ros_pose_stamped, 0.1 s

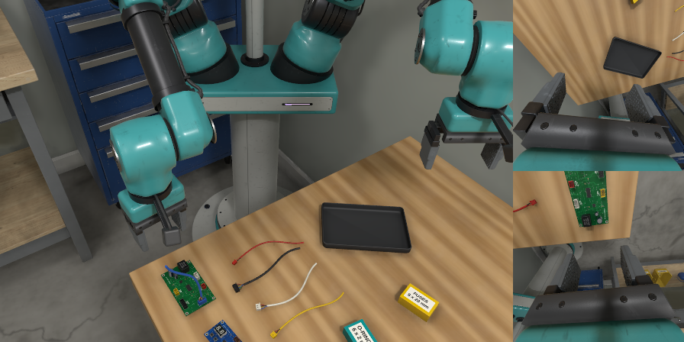R 724 -168 916, 0 0 -100, 60 -80 0, 64. L 669 339 1037, 0 0 -100, 0 -100 0, 94. Camera 1224 0 1528, -73 0 -69, 0 100 0
right_pose: {position: {x: 0.7241, y: -0.1677, z: 0.9160}, orientation: {x: 0.948, y: 0.319, z: -0.002, w: 0.002}}
right_gripper: {position: 0.0640}
left_pose: {position: {x: 0.6694, y: 0.3390, z: 1.0370}, orientation: {x: 1.000, y: 0.000, z: 0.000, w: 0.000}}
left_gripper: {position: 0.0940}

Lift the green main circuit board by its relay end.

right_pose: {position: {x: 0.7431, y: -0.1458, z: 0.8849}, orientation: {x: 0.930, y: 0.368, z: 0.002, w: 0.003}}
